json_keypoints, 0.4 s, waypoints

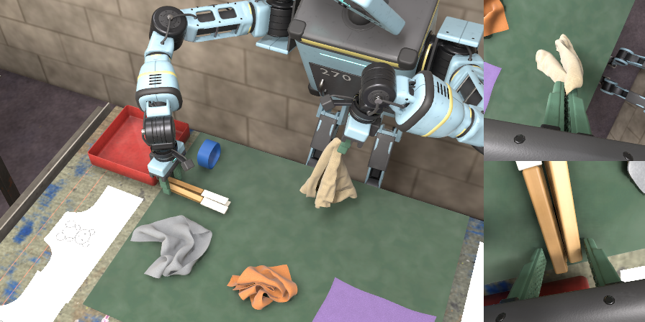R 574 -348 876, -1 3 -100, 100 -1 -1, 48. L 486 93 1137, 3 -25 -97, -98 -18 1, 3. Base. Camera 1405 322 2158, -58 -31 -75, -44 90 -3
{"right": {"points": [574.9, -351.8, 996.4, 540.1, -347.9, 876.7, 608.4, -348.9, 876.3]}, "left": {"points": [482.5, 123.3, 1252.8, 474.8, 91.2, 1136.9, 497.8, 95.3, 1136.6]}, "base": [0.0, 0.0, 0.000]}

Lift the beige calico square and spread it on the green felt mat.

{"right": {"points": [547.5, -326.8, 1126.3, 513.0, -287.7, 1013.0, 581.3, -288.6, 1012.4]}, "left": {"points": [482.4, 123.4, 1252.9, 473.8, 91.1, 1137.0, 498.6, 95.5, 1136.6]}, "base": [0.0, -0.1, 0.000]}
